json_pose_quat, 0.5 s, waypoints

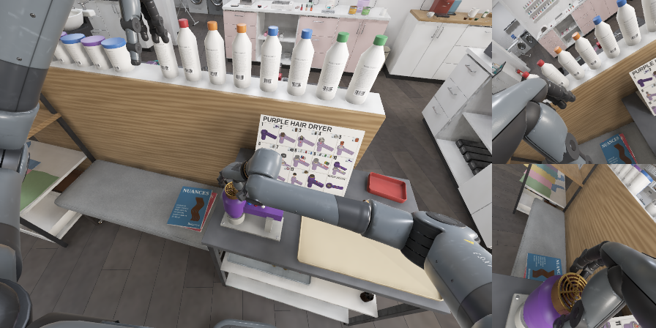R 515 89 1050, 2 0 -100, 58 82 1, 69, tips 17 4 123, 27 89 125, 6 89 125, -13 40 67. L 561 250 1471, 0 0 -100, -100 0 0, 96, tips 17 13 122, 29 -106 123, 6 -107 125, -18 -107 121. Base. Camera 128 8 1624, 66 7 -75, 10 -99 0
{"right": {"position": [0.515, 0.089, 1.050], "rotation": [0.008, 0.303, 0.953, 0.004], "gripper": 0.069, "thumb": [0.017, 0.004, 0.123], "index": [0.027, 0.089, 0.125], "middle": [0.006, 0.089, 0.125], "ring": [-0.013, 0.040, 0.067]}, "left": {"position": [0.561, 0.250, 1.471], "rotation": [0.000, 0.707, -0.707, 0.000], "gripper": 0.096, "thumb": [0.017, 0.013, 0.122], "index": [0.029, -0.106, 0.123], "middle": [0.006, -0.107, 0.125], "ring": [-0.018, -0.107, 0.121]}, "base": [0.000, 0.000, 0.000]}

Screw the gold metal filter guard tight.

{"right": {"position": [0.517, 0.088, 1.051], "rotation": [0.001, -0.138, 0.990, 0.005], "gripper": 0.056, "thumb": [0.017, 0.011, 0.123], "index": [0.027, 0.083, 0.125], "middle": [0.006, 0.083, 0.125]}, "left": {"position": [0.562, 0.251, 1.471]}}
